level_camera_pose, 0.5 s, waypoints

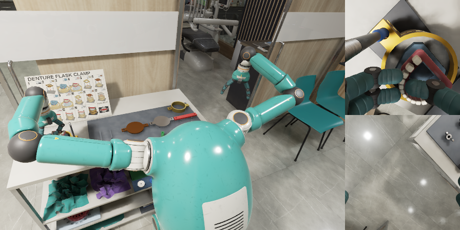R 404 548 943, 0 100 0, -95 0 32, 126, tips 0 -75 146, 12 74 147, -12 74 147. L -522 686 663, 0 100 0, 60 0 80, 2, tips 0 11 129, 12 -8 131, -12 -9 130. Base. Camera 810, 5 61 79, 100 -8 0
R601637486500600500405500532126t500500500i500500500m500500500 L369672416500600500560500580002t500500500i500500500m500500500 B500500500

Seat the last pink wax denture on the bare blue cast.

L370677416503600500560499580000t500497498i500503498m500504497
